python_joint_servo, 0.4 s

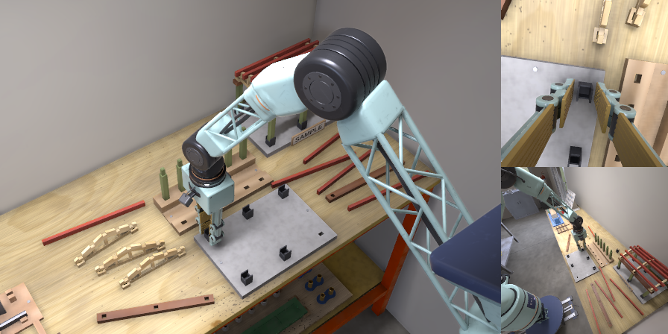R joints -17 40 106 0 34 107, 751 219 29, 0 0 -100, 100 0 0, 36. Torso joints 118. Base. Camera -61 730 1379, 52 -41 -75, -60 -80 3
arm.servo_j([-0.295, 0.705, 1.850, -0.002, 0.586, 1.864])
arm.gripper.move(0.036)
torso.move(0.118)
base.move(0.000, 0.000, 0.000)

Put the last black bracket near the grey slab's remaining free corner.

arm.servo_j([-0.295, 0.676, 1.842, -0.002, 0.621, 1.864])
